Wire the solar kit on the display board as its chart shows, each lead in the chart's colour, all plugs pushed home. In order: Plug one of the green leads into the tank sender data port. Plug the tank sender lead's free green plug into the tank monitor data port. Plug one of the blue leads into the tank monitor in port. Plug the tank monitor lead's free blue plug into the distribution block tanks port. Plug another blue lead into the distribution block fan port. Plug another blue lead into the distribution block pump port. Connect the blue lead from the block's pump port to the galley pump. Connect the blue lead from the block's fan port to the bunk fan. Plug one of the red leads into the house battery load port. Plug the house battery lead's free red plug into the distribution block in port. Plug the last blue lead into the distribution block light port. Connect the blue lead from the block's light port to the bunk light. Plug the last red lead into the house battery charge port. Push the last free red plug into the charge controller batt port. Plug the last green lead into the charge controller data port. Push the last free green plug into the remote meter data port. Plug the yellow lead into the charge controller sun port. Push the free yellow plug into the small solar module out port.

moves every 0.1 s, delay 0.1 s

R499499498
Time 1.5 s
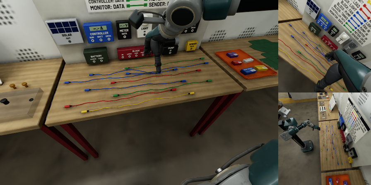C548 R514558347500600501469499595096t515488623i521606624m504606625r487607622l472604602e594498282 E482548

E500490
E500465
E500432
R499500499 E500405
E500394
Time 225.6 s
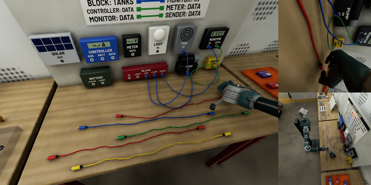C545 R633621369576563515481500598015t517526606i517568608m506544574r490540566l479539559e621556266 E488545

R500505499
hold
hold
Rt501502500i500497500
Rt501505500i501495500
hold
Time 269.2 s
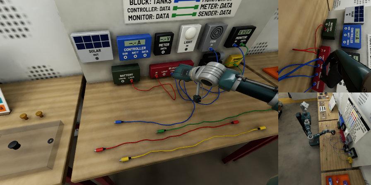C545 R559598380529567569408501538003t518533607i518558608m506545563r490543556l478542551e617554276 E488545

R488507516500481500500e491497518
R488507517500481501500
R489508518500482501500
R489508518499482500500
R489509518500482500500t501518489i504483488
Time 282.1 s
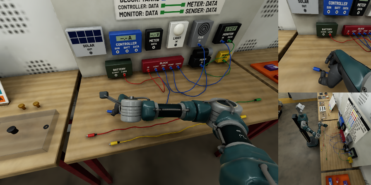C545 R472616341447584511521500598015t518526606i517568608m506543574r490540566l478539559e575585309 E488545

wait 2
R499500499
hold
R495501500
R489502501500499500500
R485507502500498499500
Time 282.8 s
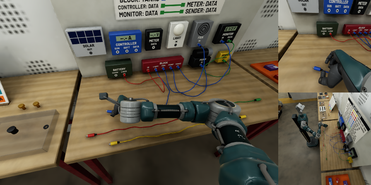C545 R470618341446584511521500598015t518526606i517568608m506543574r490540566l478539559e574586309 E488545

R483513503500497499500
R486517502
R492518501
R497515500e500505498
R499510499e501502499
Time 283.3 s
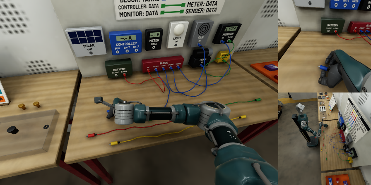C545 R464626343447584509518500598015t518526606i517568608m506543574r490540566l478539559e568590310 E488545

R499505499
hold
R500502498500500500500
hold
Rr499500501
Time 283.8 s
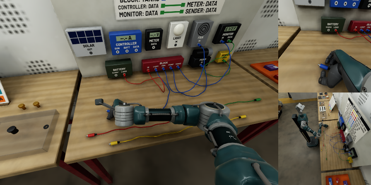C545 R464627343447584510518499598015t518526606i517568607m506543574r490540566l478539559e568590310 E488545

hold
Rt500505500i501495500
R499500498
Rr501500500
R499499499i500496500
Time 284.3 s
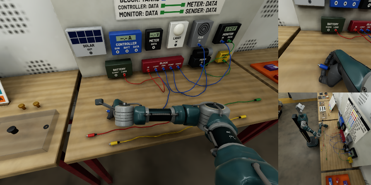C545 R464627343447584510518500598009t518530606i518564607m506543574r489540566l478539559e568590310 E488545

Rt500501500i500496500
Rt500502500i500495500
Rt500503500i501495500
Rt500504500i501495500
R500494499t500503498i500497498
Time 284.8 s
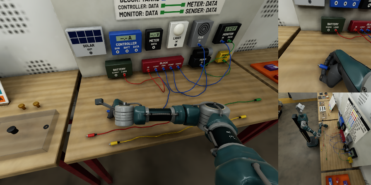C545 R464627343447584510518500598004t518532607i519558608m506543574r490540566l478539559e568590310 E488545

R500484499t501512494i502490494m500500497r500500497l501500498
R501470499t502519489i503483489
R503458498t502520489i503482488m500500497r500500497l501500497e503479509
R506451498t502518490i502483489m500500497r500500497e505473510
R509450498t502515492i502486491m500500497l500500498e507473508
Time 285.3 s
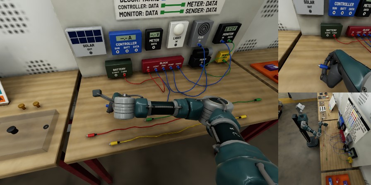C545 R466613342446584510518500598001t517534606i519557608m506543571r491540563l479539557e569585312 E488545

R510455497t503514493i502487492m500500497r499500497l500500498
R510463497t502510494i501489494m500500497l500500498
R508476497t502510495i502490495m500500497r500500497l500501498
R504489498t501509496i502491496m500500497r500501497l500501498
Rm500500497l500501498
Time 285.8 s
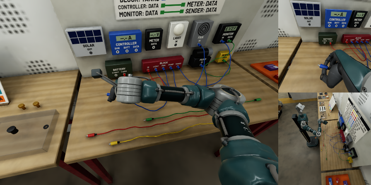C545 R471594341446584510518500598001t517534606i518557608m506543566r490540559l479540553e572574315 E488545

Ri502491495m500501498r500501498l500501498
hold
hold
Rm500501499r499502499l500501500
R498500499
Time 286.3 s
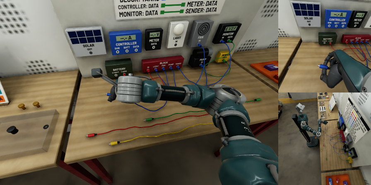C545 R471594341446584510518500598002t517534606i520557608m506544563r490541556l478541551e572574314 E488545

R498501500
hold
hold
hold
B501497500
B504487500
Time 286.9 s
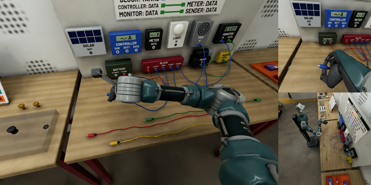C545 R470594342446584510518500598002t517534606i520557608m506545562r489543556l478542551e572574314 E488545

B509474500
B512464500
B513459500
B512461500
B510469500
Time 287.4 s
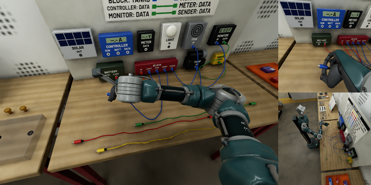C545 R471594342446584510518500598002t517534606i520557608m506545562r489543556l478542551e573574314 E488545

B506482500
hold
R496499497
hold
hold
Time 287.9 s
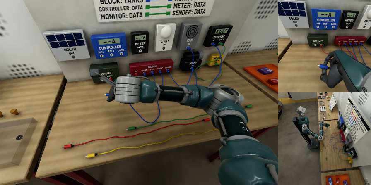C545 R470594341447584510518500598002t517534606i520557608m506545562r489543556l478542551e572574315 E488545

hold
hold
hold
hold
R510497505499505500500
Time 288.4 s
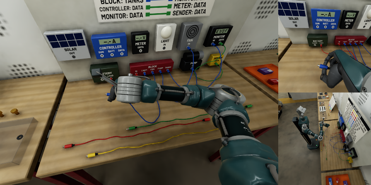C545 R470594342446584510518500598002t517534606i520557608m506545562r489543556l478542551e572574314 E488545

R522494511499510501500
R533491517498514501500
R538490521497517501500
R540489524497519501500e519490493
R540490524497519501500e518489493
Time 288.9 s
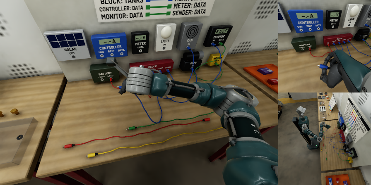C545 R485590351448583518540505592002t517534606i520557608m506545562r489543556l478542551e579573312 E488545

R540490525497519501500e516491493
R540490525497519501500e514493493
R540489526497518501500e511492494
R539490526497518501500e510493495
R538490527497519501500e507494497
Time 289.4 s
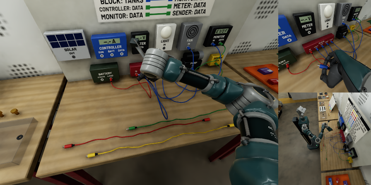C545 R506586364453583529566510575002t517534606i520557608m506545562r489543556l478542551e587568308 E488545

R537491529498519501500e505494498
R536491530498519501500
R536492530497519501500
R534492532497519501500t502510495i500490494
R532493534497519501500t502512494i501488493
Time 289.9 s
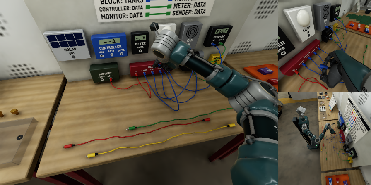C545 R528581382464584540588517544002t517534606i520557608m506545562r489543556l478542551e588565308 E488545

R530494537498519501500t503514493i503487492
R527496539498518501500t502516491i503485490
R521499542498516500500t503518490i504484489e473487516
R514501543499512500500t503519488i504482487
R506501533500507500500
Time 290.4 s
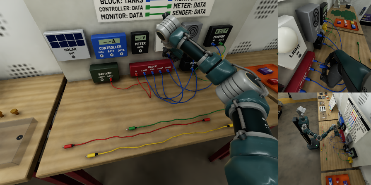C545 R543579403476586545597521513002t517535606i518557608m506545562r489543556l478542551e578560314 E488545

R501502520
R498501510
R498500504t502517490i503483489
Rt502513493i503487492r500501499l500500499
Rt501508496i501491495m500500499
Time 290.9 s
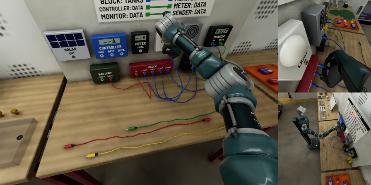C545 R544580412477586545597521509002t517535606i519557608m506545562r489543556l478542551e570558318 E488545

Ri502491495
hold
Rm500500501
hold
hold
